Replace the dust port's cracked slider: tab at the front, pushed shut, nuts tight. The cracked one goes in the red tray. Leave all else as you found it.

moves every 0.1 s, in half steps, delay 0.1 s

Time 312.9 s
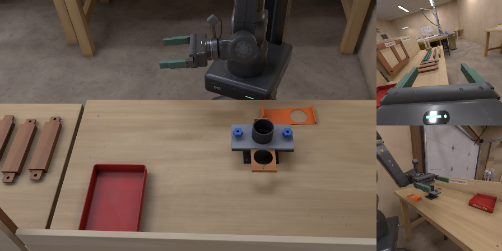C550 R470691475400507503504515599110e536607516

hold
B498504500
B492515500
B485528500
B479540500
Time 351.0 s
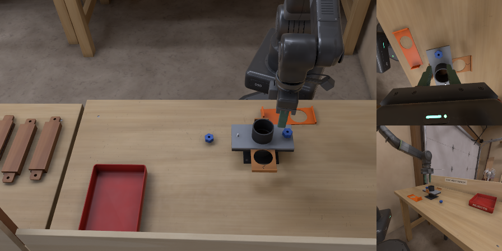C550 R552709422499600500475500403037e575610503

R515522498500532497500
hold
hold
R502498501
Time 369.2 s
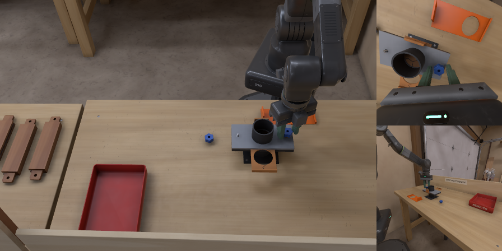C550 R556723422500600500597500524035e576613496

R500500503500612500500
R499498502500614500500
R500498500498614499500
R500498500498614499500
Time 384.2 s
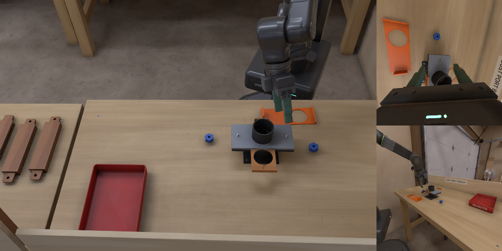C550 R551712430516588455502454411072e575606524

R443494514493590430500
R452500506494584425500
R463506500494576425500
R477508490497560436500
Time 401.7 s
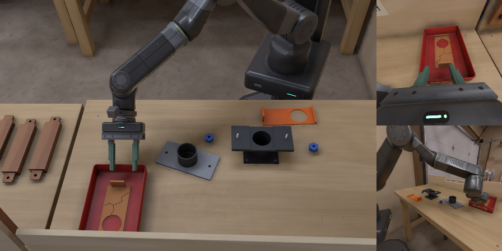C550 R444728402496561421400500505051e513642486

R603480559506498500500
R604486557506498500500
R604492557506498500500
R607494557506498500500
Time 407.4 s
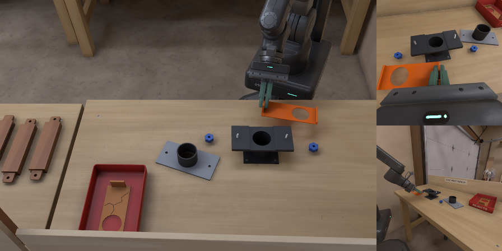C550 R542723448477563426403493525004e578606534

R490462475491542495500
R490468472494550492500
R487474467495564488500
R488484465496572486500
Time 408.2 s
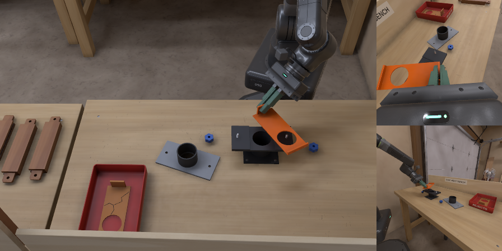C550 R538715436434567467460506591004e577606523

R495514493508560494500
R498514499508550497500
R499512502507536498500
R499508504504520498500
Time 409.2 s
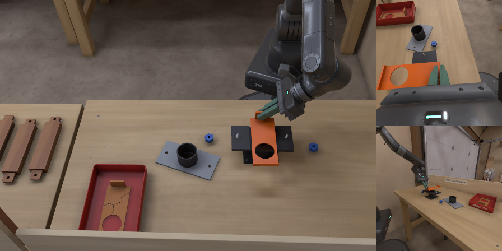C550 R537719435430571504506499600004e575611500

R497530503500502500500
R497530503
R500520503
R502510501
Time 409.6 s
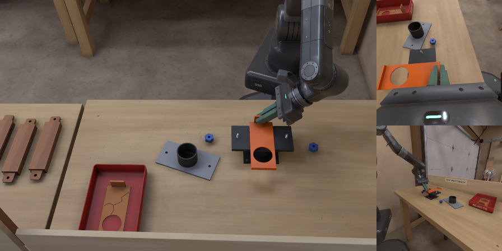C550 R537724436430571505507499600004e574613497

hold
R499500502
hold
hold
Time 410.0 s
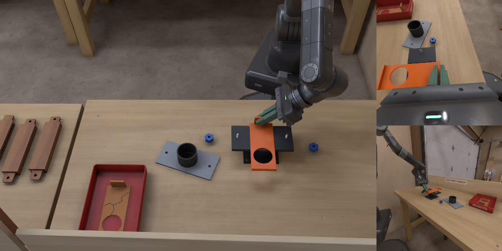C550 R537725436430571505507499600004e574613496

hold
R502498501500500500515
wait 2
R499500502
hold
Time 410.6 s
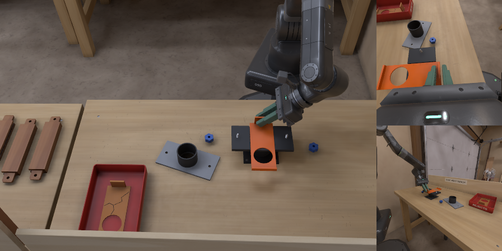C550 R537725436430571505507499600019e574613496

hold
R506488502500500500540
R516472500500500500540
R518462497496492502532
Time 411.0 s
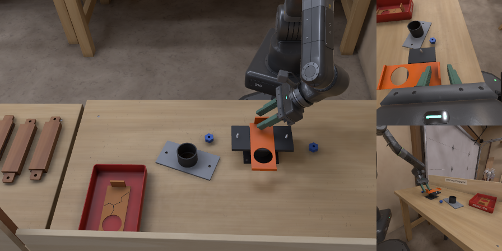C550 R538723436430571505507499600051e574613496

R512464495490476505500
R497470492486462507500
R475474492485450508500
R450480490485444511500
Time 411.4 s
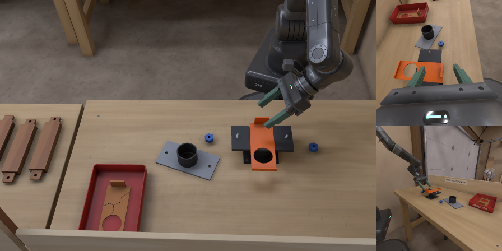C550 R539716434428568485486506599072e576609506

R429486490485440514500
R410496490491440513500
R399504494497442513500
R393514494501444511500
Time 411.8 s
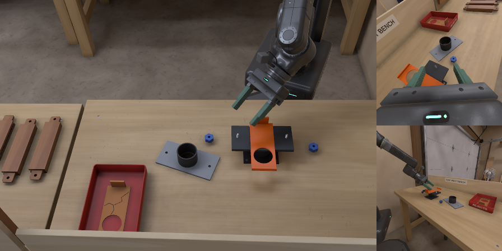C550 R523714431437559450445511583072e574607520

R391520494505444510500
R392524490506444508500
R396528488509440505500
R410532482510436504500
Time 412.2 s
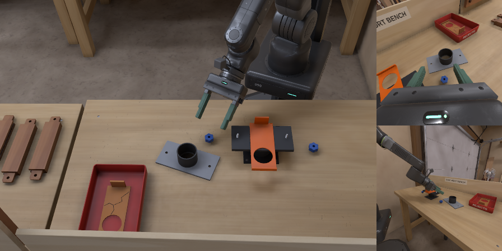C550 R500719429459558429415504552072e563609515

R428536479511436502500
R453534480509442502500
R479526482507456501500
R495514488503472500500
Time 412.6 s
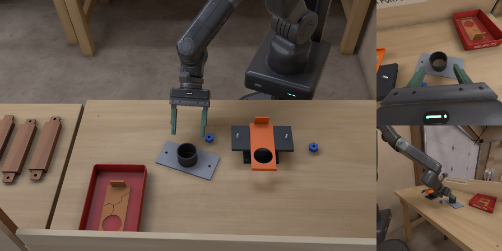C550 R486726425492563423401500510072e543616505

R502504494
R503498500500498500500
hold
hold
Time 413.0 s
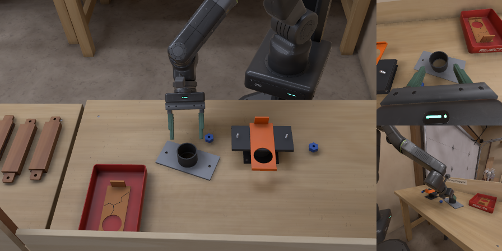C550 R485728424499564423400501502072e539619502

R502512483
R502526467
R500534457
R502532459500502503500
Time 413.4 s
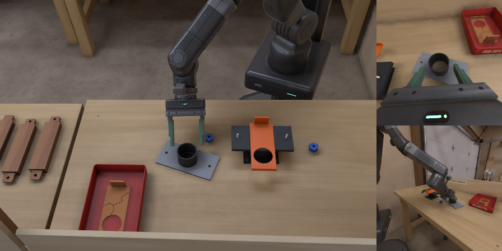C550 R485731419499564423400501502072e537620499

R501526466
R503520476
R502512486
R501504493
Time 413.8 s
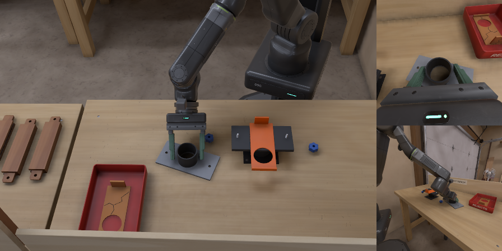C550 R485737412498565424400499503072e534624493

R501500498
hold
R502498501
R502498501498500499460
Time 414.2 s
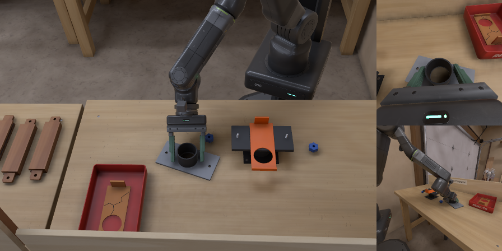C550 R485738412498564424400499503072e533625492

R502498501498500499460
R502498501500500500460
R502498501500500500460
R502498501500500500490
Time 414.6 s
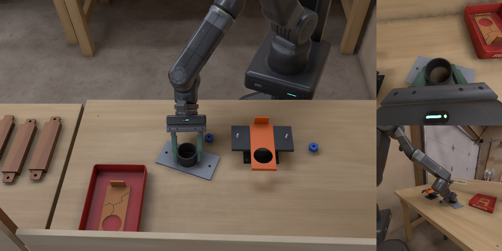C550 R485738412498564423400500503058e533625492

R502498501500500500490
R502498501500500500490
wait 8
R503496500
hold
hold
hold
R503472503500498500500
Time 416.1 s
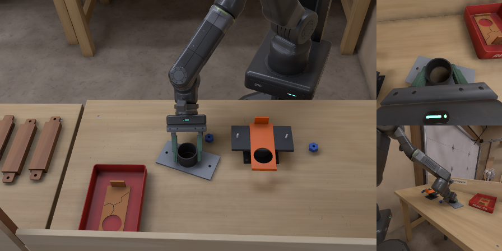C550 R486737412498564423400500503058e533625492

R507444504500496500500
R524416506500494503500
R546404506499490502500
R573404508500486500500
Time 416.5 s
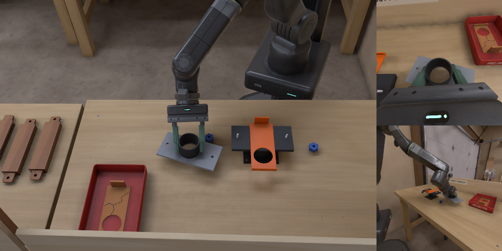C550 R489724412500564423400499499058e539620497

R593418512501484498500
R612440515500482500500
R622458516500482500500
R627478519500480500500
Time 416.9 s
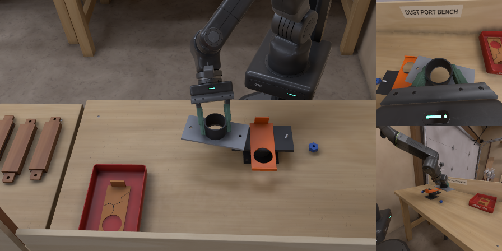C550 R509709415509564424401500487058e555612508

R627494519498480499500
R616520517498480499500
R594540514500480500500
R557548508501486498500
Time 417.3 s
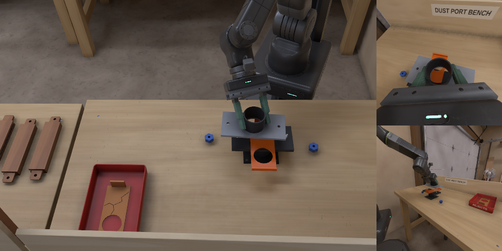C550 R535710419520564426404499473058e566608516

R523544504
R503528503500498500500
R499510502
hold
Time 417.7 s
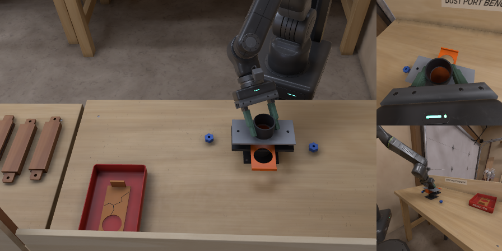C550 R540718419524564427405500469058e565609512

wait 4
R500500500
hold
hold
hold
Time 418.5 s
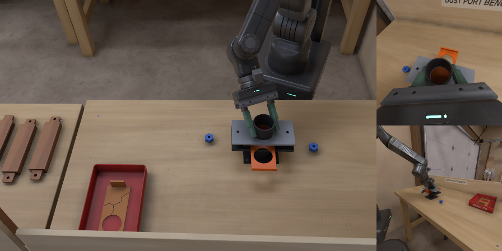C550 R540718419524564427405500469058e564609511

R500500503
R500506503
R500510500500500497500
R500510500
R502508501
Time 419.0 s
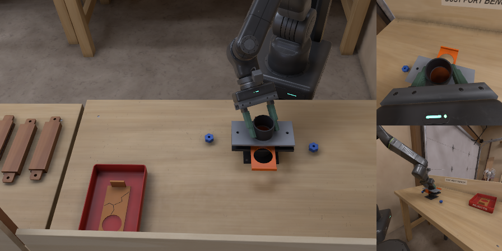C550 R540719419524564427405500469058e563610510

R502508501
R502510501
R499510502
R500508503
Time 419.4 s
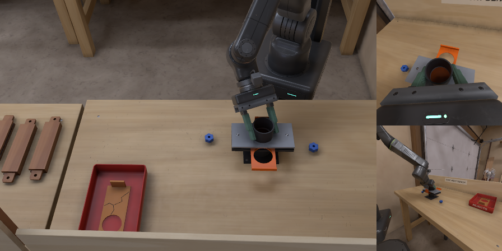C550 R540721419525564427405501469058e562610508

hold
R502500501
R500500500500500500500
hold
R502500501500500500512
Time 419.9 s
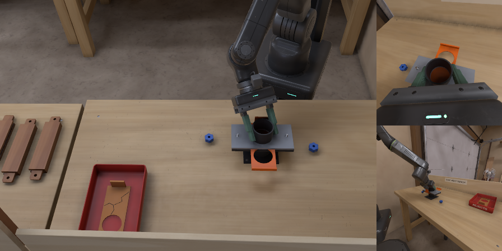C550 R540723419524564427405500469058e561610508

hold
hold
hold
R500494503
R497478513
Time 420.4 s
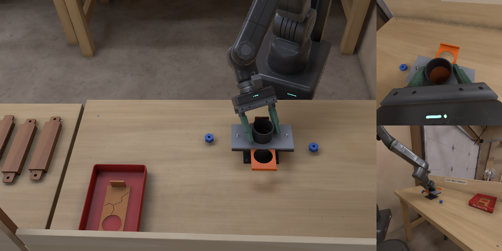C550 R540723419524564427405500469070e561610508

R493462523
R491456529
R492458536
R499474552500498500500
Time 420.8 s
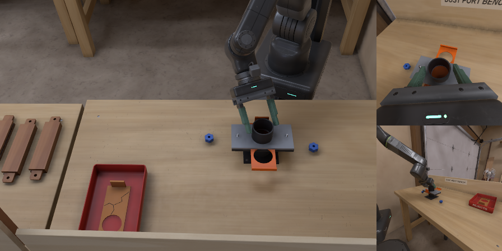C550 R538716423524564427405500469070e565609514

R509498572500494500500
R518532580500492500500
R519558572500494500500
R514562544500496500500
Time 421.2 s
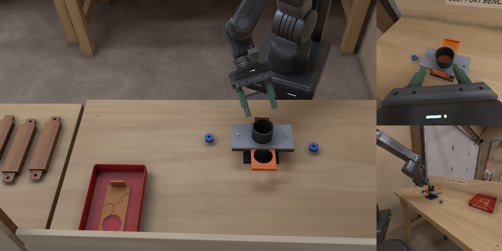C550 R540716437526564428406500466070e569607522

R510550516
R503528503502498501500
hold
R502500501
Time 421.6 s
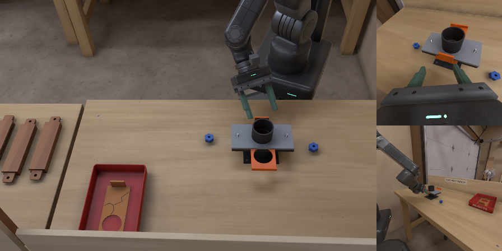C550 R542726443528564428407500464070e563608518

R503500500501500498460
R501500498501500498460
R500500500500500500460
hold
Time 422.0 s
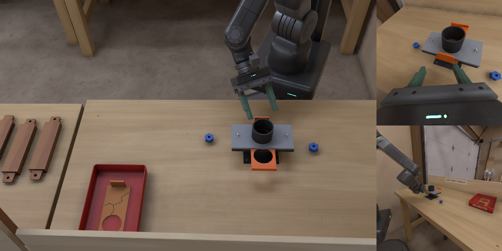C550 R542726443528564429407500464070e563608517

R502498501500500500460
R500498500500500500474
hold
hold
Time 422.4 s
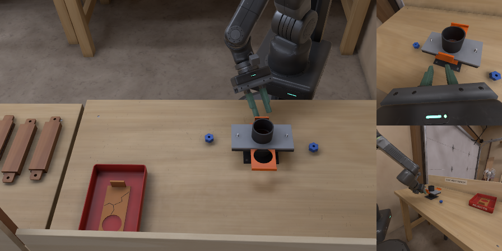C550 R542726443528564429407500464030e563608518

hold
hold
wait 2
R501500490
R500500479
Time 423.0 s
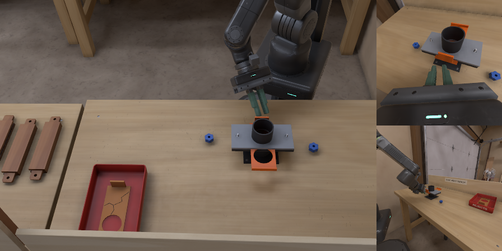C550 R542726443528564429407500464014e563608517

R500500476
R500500482
R499498486499498502500
R499498489
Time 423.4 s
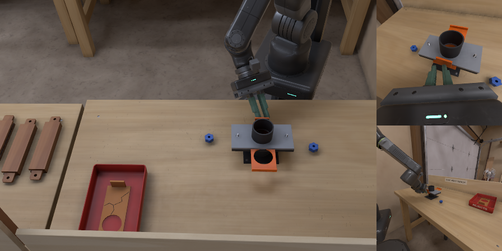C550 R542726438528564429407500463014e562609515

R500500494500500500500
hold
R501500498
hold
R502500501499500502525
R502494515499494507500
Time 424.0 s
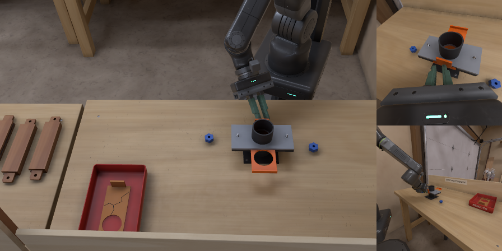C550 R541726437528564429407500463014e562609514

R506488529500484518500
R515486529501464541500
R526486515501442562500
R538486499500426572500
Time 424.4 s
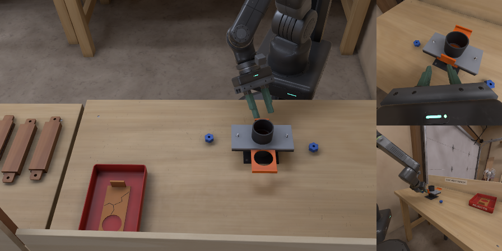C550 R543724442527569433414486451039e566608519

R544486486502420574500
R548488476503416569500
R550490467507412565500
R551494463508408560500
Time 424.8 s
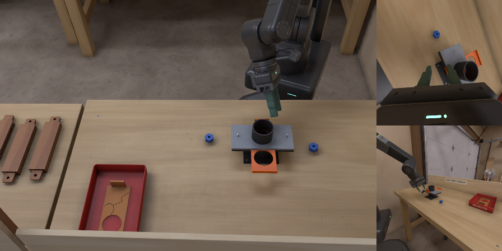C550 R552722439522583448473454415039e575606525

R553494461509406556500
R551498463512404550500
R550502461514402544500
R548506460517400539500
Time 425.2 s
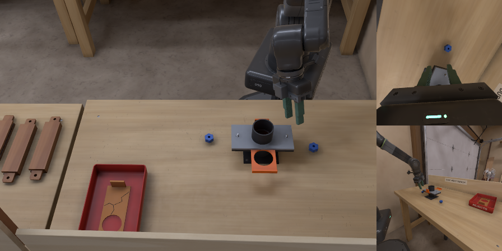C550 R563721431513594468552466422039e577607519

R546510463519398533500
R540520466520398526500
R532528472521402521500
R522530484518422513500
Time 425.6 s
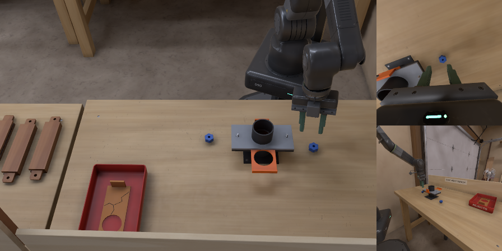C550 R573723423505599489598492479039e580610504

R511528494513444509500
R503516500507470504500
hold
hold
